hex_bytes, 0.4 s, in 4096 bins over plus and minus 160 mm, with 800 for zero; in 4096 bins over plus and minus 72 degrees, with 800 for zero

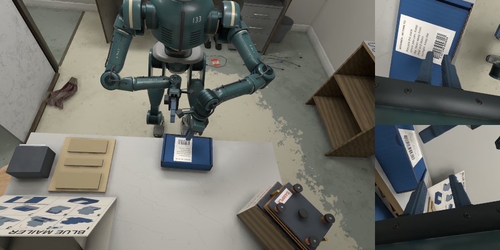R 12 772 513, -2 0 -100, 0 -100 0, 41. L 83 774 424, -23 95 -20, -3 20 98, 16. Base. Camera 1687, 9 85 52, 99 -10 0

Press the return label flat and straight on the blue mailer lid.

800800800800800800A1A4D39205497E77A8780A2E800800800
